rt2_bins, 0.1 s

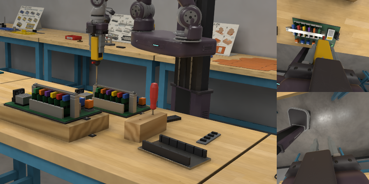R 153 -479 1130, 0 0 -100, 34 -94 0, 34. L 411 -30 1127, 0 0 -100, 34 -94 0, 46. Base. Camera 1322 1680 1415, -54 -81 -24, -83 55 4

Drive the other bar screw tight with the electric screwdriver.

0 128 128 128 128 128 128 163 128 128 127 128 128 128 157 128 128 128
